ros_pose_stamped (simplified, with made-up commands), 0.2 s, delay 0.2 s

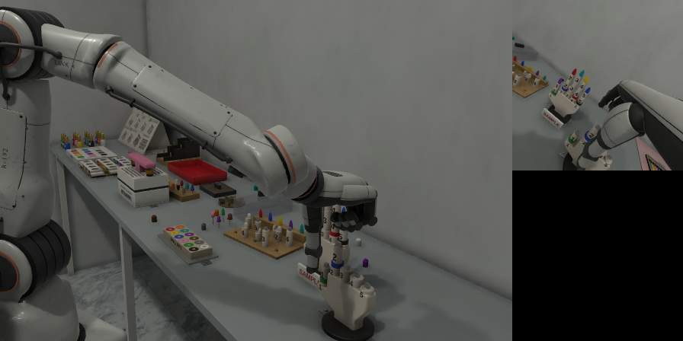R 421 -428 163, 34 -5 -94, 91 -22 34, 87, tips 21 -9 176, 21 136 178, 9 62 106, -14 57 94, -30 55 84. Base. Camera -328 -705 508, 82 50 -26, 53 -85 2
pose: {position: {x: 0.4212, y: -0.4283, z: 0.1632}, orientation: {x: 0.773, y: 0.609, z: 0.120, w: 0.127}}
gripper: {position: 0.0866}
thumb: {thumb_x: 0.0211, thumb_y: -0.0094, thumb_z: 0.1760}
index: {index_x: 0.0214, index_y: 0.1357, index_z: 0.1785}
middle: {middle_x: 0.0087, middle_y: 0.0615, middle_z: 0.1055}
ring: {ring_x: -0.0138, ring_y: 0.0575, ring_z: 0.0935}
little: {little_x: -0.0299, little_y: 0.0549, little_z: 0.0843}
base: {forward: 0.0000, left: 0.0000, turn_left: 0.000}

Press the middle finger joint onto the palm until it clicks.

pose: {position: {x: 0.4506, y: -0.3364, z: 0.1562}, orientation: {x: 0.765, y: 0.630, z: 0.092, w: 0.097}}
gripper: {position: 0.0676}
thumb: {thumb_x: 0.0213, thumb_y: 0.0033, thumb_z: 0.1764}
index: {index_x: 0.0214, index_y: 0.1195, index_z: 0.1774}
middle: {middle_x: 0.0083, middle_y: 0.0616, middle_z: 0.1050}
ring: {ring_x: -0.0139, ring_y: 0.0575, ring_z: 0.0937}
little: {little_x: -0.0295, little_y: 0.0550, little_z: 0.0843}
base: {forward: 0.0000, left: 0.0002, turn_left: 0.000}
